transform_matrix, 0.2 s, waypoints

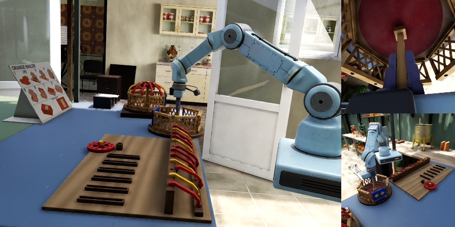R 660 -246 118, 0 0 -100, 17 -99 0, 11. Base. Camera 188 1093 393, 35 -91 -21, -93 -37 7
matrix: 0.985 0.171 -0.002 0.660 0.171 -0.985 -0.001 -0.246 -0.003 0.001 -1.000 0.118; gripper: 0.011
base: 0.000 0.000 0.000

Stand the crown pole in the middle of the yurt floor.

matrix: 0.985 0.171 -0.003 0.660 0.171 -0.985 -0.001 -0.246 -0.003 0.000 -1.000 0.112; gripper: 0.000
